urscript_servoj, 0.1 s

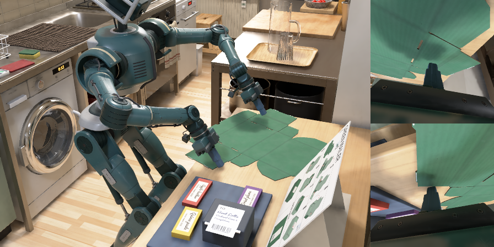R joints 88 49 -111 114 -137 61 -96, 514 -203 816, 57 -1 -82, 2 100 1, 0. L joints 84 48 -99 104 -130 59 -117, 564 200 842, 57 -6 -82, 10 99 0, 0. Torso joints 330. Base. Camera 945 -1433 1682, -37 80 -47, 91 40 -2
servoj([1.5388, 0.8595, -1.9325, 1.9859, -2.3959, 1.0656, -1.6833]) # right
rq_move(255) # right
servoj([1.4581, 0.8436, -1.7241, 1.8202, -2.2607, 1.0216, -2.0336]) # left
rq_move(255) # left
set_torso([0.330])
set_base([0.000, 0.000, 0.0000])

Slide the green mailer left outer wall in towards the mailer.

servoj([1.4725, 0.7726, -1.7172, 1.5958, -2.0973, 0.8901, -2.3187]) # left
